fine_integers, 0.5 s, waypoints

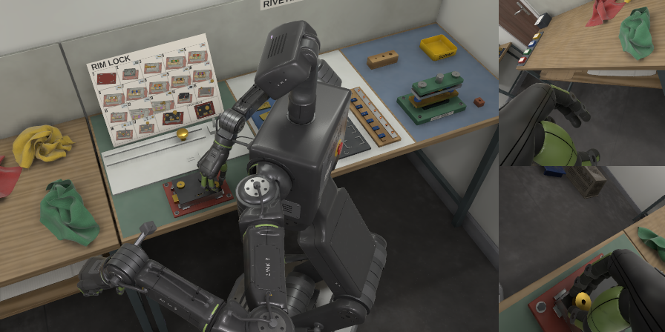R 289 -27 872, -2 0 -100, 33 94 -1, 14, tips 16 32 123, 24 57 125, 7 64 126, -10 43 56, -22 41 51. L 299 485 1101, 0 -1 -100, -100 0 0, 36, tips 15 -21 125, 24 -72 126, 6 -72 126, -10 -40 66, -22 -39 60. Base. Camera -233 861 2169, 27 -59 -76, -92 -39 -2
28946,-2738,87246,-5190,-30827,57,1368,1597,3200,12343,2428,5685,12494,653,6450,12606,-1007,4262,5595,-2173,4140,5102,29886,48491,110080,22177,-22208,139,3641,1549,-2072,12481,2420,-7199,12554,611,-7226,12552,-980,-4023,6588,-2154,-3930,5958,0,0,0

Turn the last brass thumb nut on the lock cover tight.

29425,-2796,87286,-20651,-23770,32,10,1623,4768,11846,2172,4680,12094,539,4997,11985,-1005,4364,5546,-2127,4134,5092,29897,48485,110086,22171,-22203,113,3647,1550,-2071,12481,2419,-7212,12557,613,-7215,12552,-983,-4026,6542,-2137,-3932,5928,4,1,0
